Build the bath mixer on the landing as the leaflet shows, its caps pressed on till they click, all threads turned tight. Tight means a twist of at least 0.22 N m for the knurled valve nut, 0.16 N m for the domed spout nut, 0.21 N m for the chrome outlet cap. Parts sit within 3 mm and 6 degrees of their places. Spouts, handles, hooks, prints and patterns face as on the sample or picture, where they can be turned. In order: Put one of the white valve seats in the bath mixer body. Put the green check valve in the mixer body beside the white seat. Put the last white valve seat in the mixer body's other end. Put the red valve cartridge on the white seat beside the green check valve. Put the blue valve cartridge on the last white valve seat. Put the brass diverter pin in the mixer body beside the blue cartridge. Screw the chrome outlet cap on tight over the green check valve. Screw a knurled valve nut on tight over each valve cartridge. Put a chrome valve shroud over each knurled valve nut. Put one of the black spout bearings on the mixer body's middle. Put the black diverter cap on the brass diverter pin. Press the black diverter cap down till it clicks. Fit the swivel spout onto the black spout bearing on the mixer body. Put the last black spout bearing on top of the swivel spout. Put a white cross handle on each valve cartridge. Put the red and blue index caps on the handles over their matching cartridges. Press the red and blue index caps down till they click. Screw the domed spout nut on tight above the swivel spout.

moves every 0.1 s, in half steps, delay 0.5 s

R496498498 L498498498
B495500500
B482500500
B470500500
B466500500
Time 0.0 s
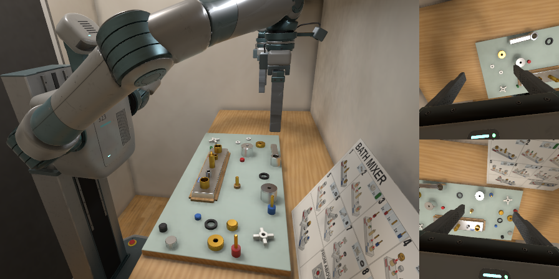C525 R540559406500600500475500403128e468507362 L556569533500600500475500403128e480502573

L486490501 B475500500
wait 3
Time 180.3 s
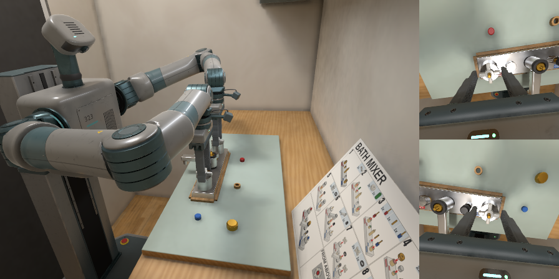C525 R490614430500600500479500402064e465549349 L503613493500600500480500402064e489539577

R484450419500520500473 L563446470500486500473
R479494388500526500500e437502408 L594486456500482500500e534490440
R479532373500528500500e430524398 L607522449502480500500
R478564378500528500500 L600562454502480500500
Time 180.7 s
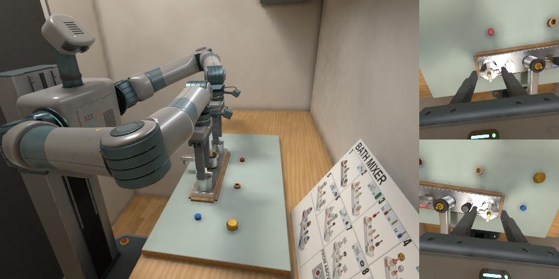C525 R490610430500600500479500402064e465547349 L503610493500600500480500402064e489538577

R479586390500526502500 L585590463500480498500
R481596413500524502500 L562604476500482498500
R485594435498520500500 L541602484500484498500
R490578463498514500500 L521582492
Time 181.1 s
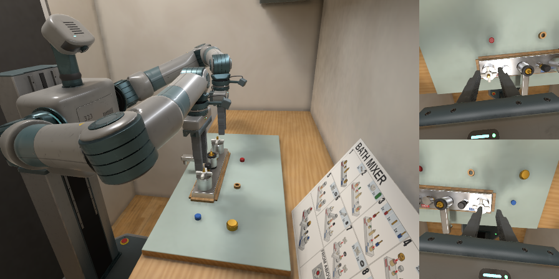C525 R488601422501600500471500404037e459543342 L510601490500600500486500401036e490534572

R494558480 L510560495e511530491
R495534492500506500500 L502534500e506514495
hold
hold
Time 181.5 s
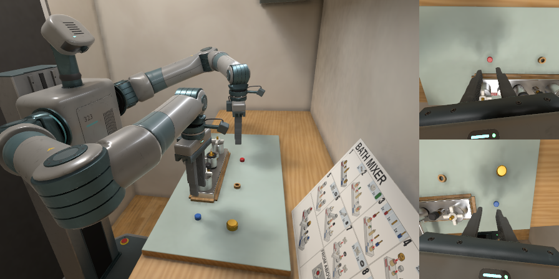C525 R486612404500600501457501410037e449550328 L524612484499600500496500400037e497539563

hold
hold
hold
L498500500500498500500
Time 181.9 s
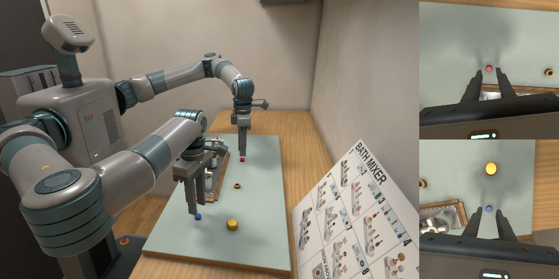C525 R485623399500600500452500412037e446557324 L527623482499600500501500400037e499544561

R500500502
hold
hold
R498498502
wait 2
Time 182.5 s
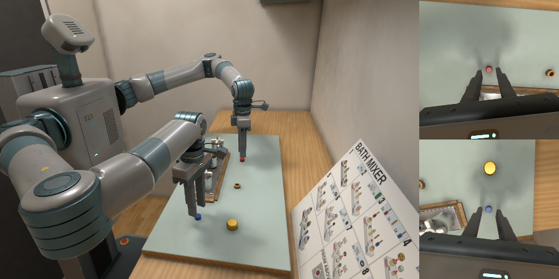C525 R485624399500600500451500413037e446557324 L527624482500600500501500400037e499544561

R498506500 L498506500
R498518500498498498500 L498516500498502498500
R498530500 L498530500
R498538500 L498538500
R498536500500500500500 L498534500
R498528500 L498526500
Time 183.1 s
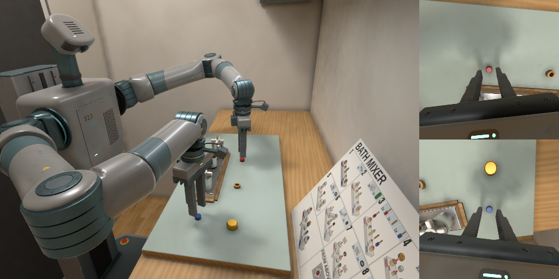C525 R485624399500600500451500413037e446557324 L527624482499600500502500400037e499544561

hold
L498506500
hold
hold
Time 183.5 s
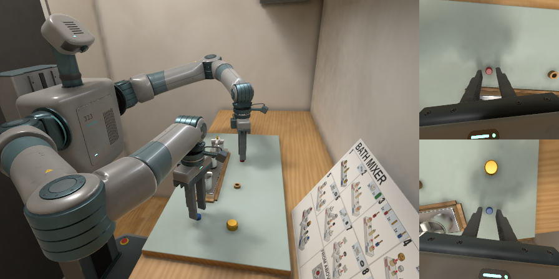C525 R485628399500600499451500413037e447559324 L527628482500600500501500400037e499546562

R498500500500500500477 L498498500500500500477
hold
hold
R498498500
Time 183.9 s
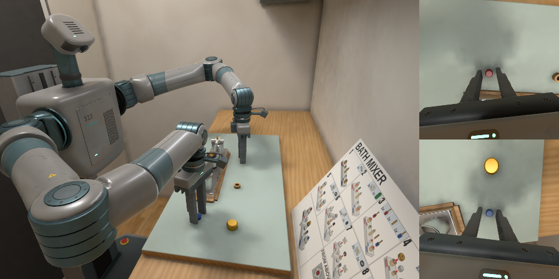C525 R485631399500600500451500413037e447562324 L528631482500600499501499400037e499548562

R498492500 L498492498500500500494
R496480500500500500494 L498482498
R498456502e500472500 L496460500
R499428506e502456504 L494434503
